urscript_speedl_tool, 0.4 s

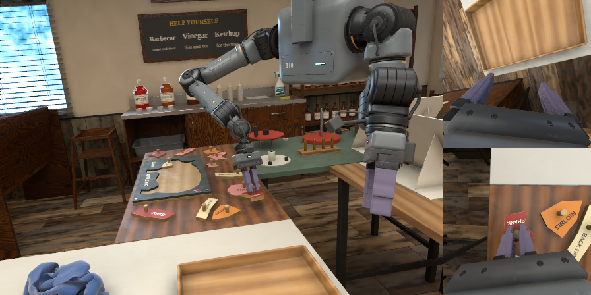R 78 419 993, 13 92 -36, -93 0 -36, 14. L 251 253 488, -22 93 -30, 29 35 89, 94. Base. Camera 487, -2 26 97, 100 7 0

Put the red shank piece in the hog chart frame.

speedl(in_tool([-0.086, 0.121, -0.064, -0.24, -0.01, 0.64]), a=5) # right
rq_move(254) # right
speedl(in_tool([0.000, 0.000, 0.000, 0.00, 0.00, 0.00]), a=5) # left
rq_move(0) # left
set_base([0.000, 0.000, 0.000])
